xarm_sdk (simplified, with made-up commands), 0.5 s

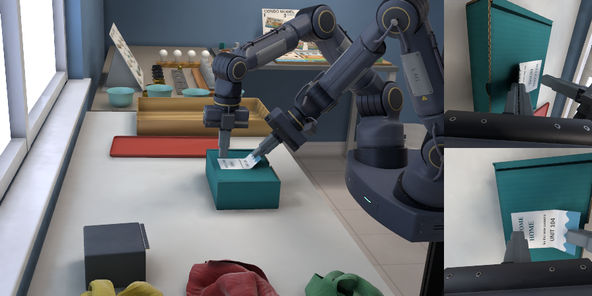R 567 5 106, 3 1 -100, -100 0 -3, 0. L 475 8 102, 71 -1 -70, 70 0 71, 0. Base. Camera 791 1366 596, -15 -93 -33, -99 14 4
right.set_servo_cartesian([567.2, 5.2, 106.2, -178.4, 0.3, -90.0])
right.set_gripper_position(0)
left.set_servo_cartesian([474.8, 7.9, 102.0, 134.7, 0.5, 89.6])
left.set_gripper_position(2)
base.move(0.0, 0.0, 0.0)

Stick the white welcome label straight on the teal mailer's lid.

right.set_servo_cartesian([566.8, 8.2, 84.8, -178.4, 0.3, -89.9])
right.set_gripper_position(31)
left.set_servo_cartesian([475.0, 7.3, 102.3, 134.8, 0.5, 89.6])
left.set_gripper_position(18)
base.move(-0.2, 0.1, 0.0)
